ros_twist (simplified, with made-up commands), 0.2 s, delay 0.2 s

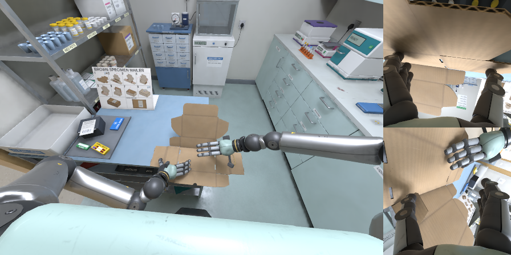R 453 -50 939, 5 82 -57, -37 54 75, 126, tips 0 -75 145, 23 74 147, 0 74 147, -23 74 147. L 411 122 859, 74 -17 -65, 15 98 -9, 126, tips 0 88 137, 23 -87 139, 0 -80 142, -23 -80 142. Base. Head 5 52. Camera 126 6 1550, 62 5 -78, 8 -100 0

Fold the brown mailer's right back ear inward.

right_twist: {linear: {x: 0.056, y: 0.038, z: -0.031}, angular: {x: -0.01, y: 0.03, z: -0.25}}
right_gripper: {position: 0.126}
right_thumb: {thumb_x: 0.000, thumb_y: 0.000, thumb_z: 0.000}
right_index: {index_x: 0.000, index_y: 0.000, index_z: 0.000}
right_middle: {middle_x: 0.000, middle_y: 0.000, middle_z: 0.000}
right_ring: {ring_x: 0.000, ring_y: 0.000, ring_z: 0.000}
left_twist: {linear: {x: 0.001, y: 0.002, z: -0.001}, angular: {x: 0.00, y: 0.00, z: 0.00}}
left_gripper: {position: 0.126}
left_thumb: {thumb_x: 0.000, thumb_y: -0.020, thumb_z: 0.011}
left_index: {index_x: 0.000, index_y: 0.011, index_z: 0.007}
left_middle: {middle_x: 0.000, middle_y: 0.010, middle_z: 0.007}
left_ring: {ring_x: 0.000, ring_y: 0.010, ring_z: 0.007}
cmd_vel: {linear: {x: 0.000, y: 0.000}, angular: {z: 0.00}}
head: {pan: 0.00, tilt: 0.00}
